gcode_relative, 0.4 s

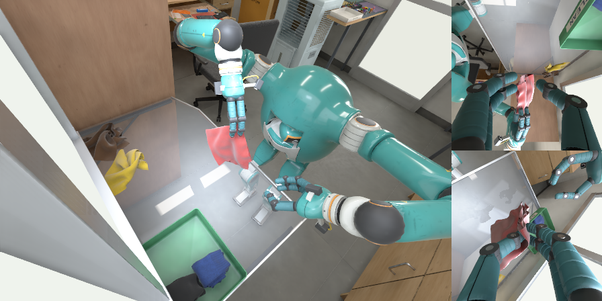R 468 -13 1146, 24 52 -82, 48 67 57, 0, tips 0 -8 146, 12 5 147, -12 4 148. L 489 168 1085, -4 -76 -65, 100 -7 2, 30, tips 0 24 146, 12 -23 147, -12 -23 147. Base. Camera 814 227 1574, -50 -38 -78, -71 69 12

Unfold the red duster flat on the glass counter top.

T1 G91 G1 X0.1 Y0.2 Z12.8 A3.0 B9.5 C-10.8 S0.4
